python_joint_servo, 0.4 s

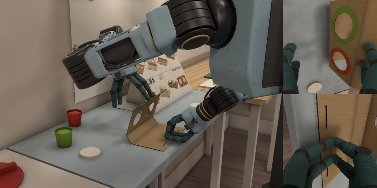R joints 42 18 -101 114 -6 -71 74, 329 103 872, 58 43 -69, 55 42 72, 0, tips 18 1 128, 19 10 132, -19 9 132, -19 0 127. L joints 54 43 -54 92 84 -103 80, 448 192 976, -27 -21 -94, -75 -56 34, 112, tips 19 66 131, 19 -66 131, -19 -66 131, -19 68 131. Torso joints 773. Base. Camera -490 626 1307, 86 -43 -29, -45 -90 0
right.servo_j([0.737, 0.312, -1.770, 1.992, -0.108, -1.237, 1.287])
right.gripper.move(0.000)
right.move_thumb(0.018, 0.001, 0.128)
right.move_index(0.019, 0.010, 0.132)
right.move_middle(-0.019, 0.009, 0.132)
right.move_ring(-0.019, 0.000, 0.127)
left.servo_j([0.942, 0.749, -0.948, 1.607, 1.469, -1.806, 1.391])
left.gripper.move(0.112)
left.move_thumb(0.019, 0.066, 0.131)
left.move_index(0.019, -0.066, 0.131)
left.move_middle(-0.019, -0.066, 0.131)
left.move_ring(-0.019, 0.068, 0.131)
torso.move(0.773)
base.move(0.000, 0.000, 0.000)

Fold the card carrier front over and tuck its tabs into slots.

right.servo_j([0.737, 0.310, -1.771, 1.984, -0.108, -1.235, 1.288])
right.move_thumb(0.018, 0.007, 0.125)
right.move_index(0.019, -0.010, 0.121)
right.move_middle(-0.019, -0.012, 0.121)
right.move_ring(-0.019, 0.009, 0.123)
left.servo_j([0.879, 0.763, -0.959, 1.721, 1.457, -1.764, 1.475])
left.move_ring(-0.019, 0.067, 0.130)
